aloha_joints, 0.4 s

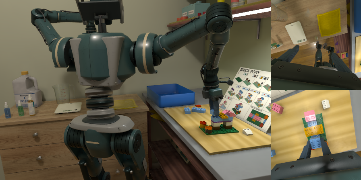R joints 41 125 -84 133 -107 45 85, 172 -501 111, 5 -14 -99, -91 -42 1, 30. L joints -20 134 40 108 132 -88 41, 380 260 402, 0 0 -100, 0 -100 0, 110. Torso joints 448. Base. Camera -897 -471 465, 92 32 -23, 32 -95 -4
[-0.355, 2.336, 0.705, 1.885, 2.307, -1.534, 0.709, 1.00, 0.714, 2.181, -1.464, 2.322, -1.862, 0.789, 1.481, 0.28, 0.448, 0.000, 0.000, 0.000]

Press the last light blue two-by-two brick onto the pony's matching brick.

[-0.357, 2.339, 0.706, 1.884, 2.308, -1.534, 0.710, 1.00, 0.709, 2.147, -1.489, 2.289, -1.889, 0.770, 1.500, 0.00, 0.448, 0.000, 0.000, 0.000]
